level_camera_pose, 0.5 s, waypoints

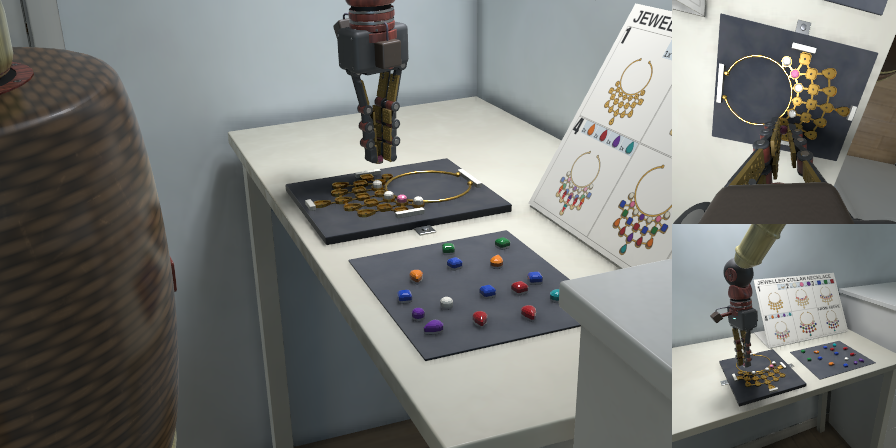R 39 397 1207, 1 100 0, -85 1 -53, 11. Camera 1246, -2 39 92, 100 6 0
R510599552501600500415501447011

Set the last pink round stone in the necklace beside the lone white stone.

R510606552501600500415501447000
